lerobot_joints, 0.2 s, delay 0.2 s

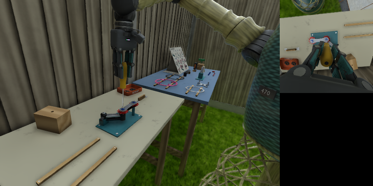R joints 130 37 55 113 -64 -71 -64, 664 -117 236, 1 0 -100, 80 60 1, 25. Torso joints 594. Camera 609 415 369, -2 -93 -38, -100 0 6
{"j1.pos": 129.7, "j2.pos": 36.6, "j3.pos": 54.7, "j4.pos": 112.9, "j5.pos": -63.9, "j6.pos": -71.0, "j7.pos": -64.5, "grip.pos": 22, "t1.pos": 593.8}

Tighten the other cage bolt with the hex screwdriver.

{"j1.pos": 133.0, "j2.pos": 34.4, "j3.pos": 50.1, "j4.pos": 112.8, "j5.pos": -60.6, "j6.pos": -68.1, "j7.pos": -36.9, "grip.pos": 0, "t1.pos": 592.8}
